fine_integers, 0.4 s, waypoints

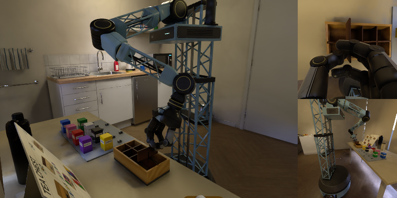R 387 460 109, 44 -5 -90, 26 -95 18, 0, tips 0 -7 173, 30 -15 154, 0 15 177, -30 -23 134. Base. Camera 648 1061 481, -35 -90 -25, -93 37 -2
38715,46033,10908,29166,4427,6713,0,0,-651,17343,3034,-1487,15391,0,1531,17731,-3034,-2341,13429,0,0,0

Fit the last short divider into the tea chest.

38630,45988,10268,29175,4432,6719,0,0,193,16947,3034,-1468,15437,0,416,17313,-3034,-2328,13453,23,-1,0
